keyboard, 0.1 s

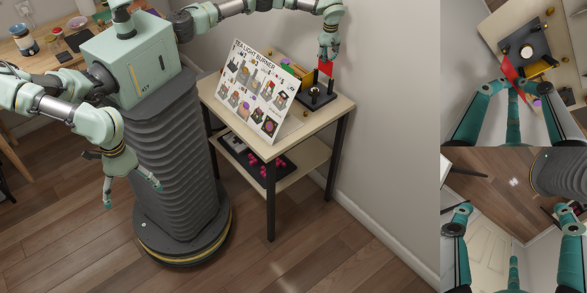R -335 843 622, 0 100 0, 66 0 75, 142, tips 0 -82 147, 71 41 147, -71 41 147. L 357 1048 1383, 0 100 0, -83 0 -56, 0, tips 0 9 146, 5 -4 146, -6 -5 146. Base. Camera 1235, -8 75 66, 99 10 0

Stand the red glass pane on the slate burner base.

L> f1 k1 j1 z8
